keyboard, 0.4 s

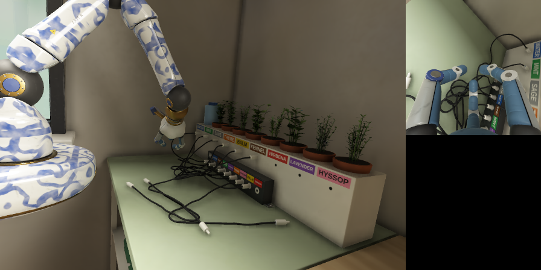R -112 190 873, -16 69 71, 87 -24 43, 28, tips 0 -22 146, 19 11 147, -19 11 146. Base. Camera 321, 1 17 99, 100 -8 0

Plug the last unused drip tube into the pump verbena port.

> a15 f33 s90 k6 q22 l6
